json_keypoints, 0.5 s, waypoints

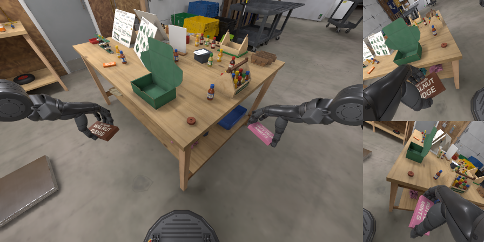R 380 -282 1002, -7 16 -98, 91 42 0, 87, tips 15 -10 124, 21 91 126, 4 92 125, -12 94 122, -28 88 109. L 382 275 1013, -8 -16 -98, -91 42 0, 51, tips 15 -13 125, 21 -79 126, 3 -79 125, -13 -79 122, -28 -75 109. Base. Head 0 46. Camera 90 -2 1381, 67 0 -74, 0 -100 0
{"right": {"points": [388.5, -301.3, 1120.4, 331.1, -304.8, 1002.2, 428.1, -259.4, 1002.3], "thumb": [14.6, -10.2, 123.6], "index": [21.0, 91.2, 125.8], "middle": [4.0, 92.5, 125.2], "ring": [-12.3, 93.8, 121.9], "little": [-27.9, 88.4, 109.3]}, "left": {"points": [390.9, 294.1, 1131.3, 349.5, 290.3, 1013.2, 413.9, 260.3, 1013.0], "thumb": [14.7, -12.8, 124.6], "index": [21.0, -78.6, 125.6], "middle": [3.3, -78.8, 125.1], "ring": [-12.6, -79.2, 122.0], "little": [-27.8, -75.0, 109.4]}, "base": [0.0, 0.0, 0.000], "head": [0.000, 0.801]}

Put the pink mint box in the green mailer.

{"right": {"points": [388.5, -300.5, 1120.5, 338.1, -302.2, 1002.2, 421.9, -262.9, 1002.2], "thumb": [14.7, 5.4, 126.8], "index": [20.2, 81.0, 125.6], "middle": [4.1, 87.0, 125.0], "ring": [-12.1, 92.7, 122.0], "little": [-27.9, 89.0, 109.2]}, "left": {"points": [391.4, 293.1, 1131.7, 356.3, 286.9, 1013.7, 407.8, 262.9, 1013.3], "thumb": [15.4, -31.7, 122.3], "index": [20.7, -68.8, 124.2], "middle": [3.5, -72.4, 123.5], "ring": [-12.5, -77.4, 121.8], "little": [-27.8, -75.4, 109.4]}, "base": [34.7, 105.0, -0.124]}
